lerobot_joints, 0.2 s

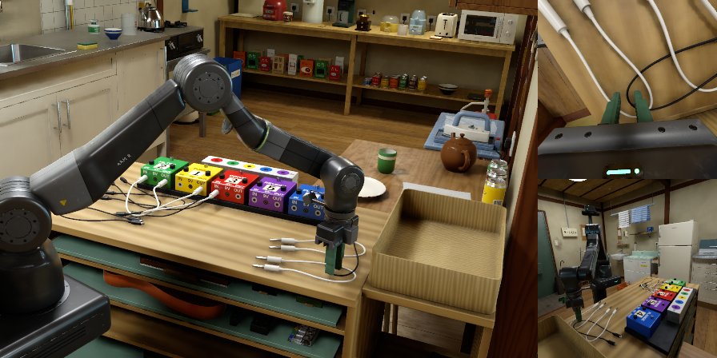R joints 34 63 54 0 64 -121, 574 -422 22, 0 0 -100, 100 -5 0, 22. Torso joints 449. Base. Camera -536 -970 720, 77 52 -37, 57 -82 5
{"j1.pos": 33.8, "j2.pos": 62.6, "j3.pos": 53.6, "j4.pos": 0.2, "j5.pos": 63.6, "j6.pos": -121.0, "grip.pos": 20, "t1.pos": 448.9, "forward.pos": 0.0, "left.pos": 0.0, "turn_left.pos": 0.0}

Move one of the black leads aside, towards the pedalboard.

{"j1.pos": 33.8, "j2.pos": 63.3, "j3.pos": 53.7, "j4.pos": 0.2, "j5.pos": 62.7, "j6.pos": -121.0, "grip.pos": 20, "t1.pos": 449.0, "forward.pos": 0.0, "left.pos": 0.0, "turn_left.pos": 0.0}
